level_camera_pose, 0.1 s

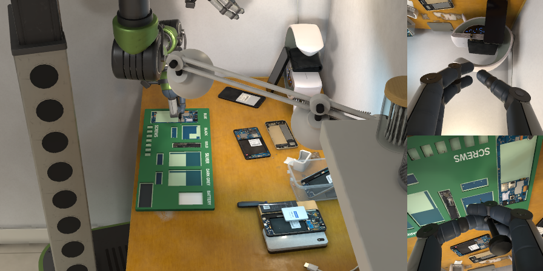R -66 981 1462, 15 98 9, 8 -10 99, 0, tips 0 4 125, 12 -2 128, -12 3 128. L 98 752 1655, 77 64 -8, 8 4 100, 4, tips 0 11 146, 12 -10 147, -12 -10 147. Base. Camera 1054, 0 58 81, 100 0 0
R483745615515598509508490599000t500500500i500500500m500500500 L525688664577564492508504600004t500500500i500500500m500500500 B500500500

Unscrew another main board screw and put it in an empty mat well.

R471745614516599497558493581000t500514487i500486490m500488492 L525688664577564492508504600005t500501501
